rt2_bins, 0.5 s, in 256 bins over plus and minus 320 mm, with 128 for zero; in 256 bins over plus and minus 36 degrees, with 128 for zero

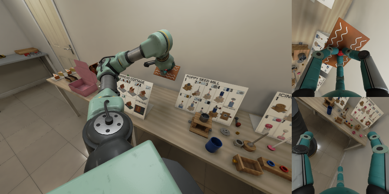R 235 -401 1252, 59 48 -65, 63 -78 0, 142, tips 0 -82 147, 71 41 147, -71 41 147. L 431 506 1197, 56 42 -71, -18 90 39, 11, tips 0 14 146, 12 -7 146, -11 -8 146. Base. Head 62 40. Camera 64 73 1447, 36 68 -64, 88 -47 0

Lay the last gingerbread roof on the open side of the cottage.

0 128 128 128 128 128 128 0 128 128 128 128 128 128 128 128 128 128 128 128 128 128 128 237 128 128 128 128 128 128 128 128 128 102 156 113 128 128
